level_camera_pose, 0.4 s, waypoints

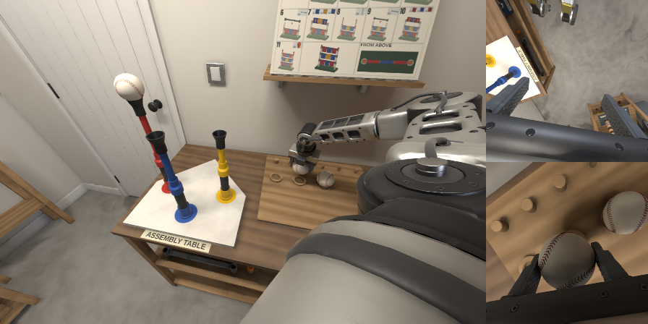R 258 481 537, 17 95 26, 85 0 -52, 72. L -302 14 -22, 0 100 0, -73 0 -68, 110. Base. Head -43 40. Camera 585, 0 64 77, 100 0 0
R565620384517595526585500448072 L425504245500600500427500432110 B500500500 E500500

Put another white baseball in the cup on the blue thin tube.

R534597372506595530598499483062 L424504244
